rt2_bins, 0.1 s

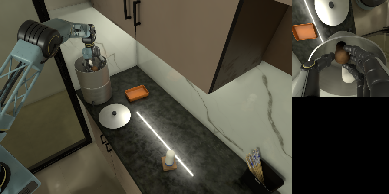R 872 284 303, 0 0 -100, -78 63 0, 42, tips 0 -28 176, 30 18 176, 0 38 178, -30 17 176. Camera 160 -621 1141, 58 39 -72, 56 -83 1

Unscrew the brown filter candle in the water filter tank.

0 128 128 128 129 126 155 209 128 128 128 128 128 128 128 130 129 128 128 128
